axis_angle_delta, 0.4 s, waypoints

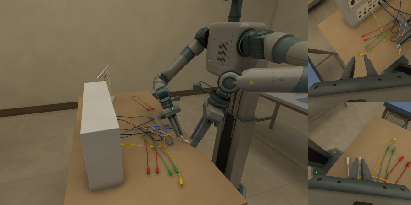R 405 127 74, -23 52 -82, 91 41 0, 12. L 496 412 246, 30 -18 -94, -50 -86 1, 34. Base. Camera 826 901 646, -30 -87 -40, -95 32 1

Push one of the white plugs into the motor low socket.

right position: 4.9 -1.2 1.3; rotation: 0.00 -0.01 -1.00 28.5; gripper: 0.0
left position: 0.0 0.0 0.0
base: 0.0 0.0 0.0
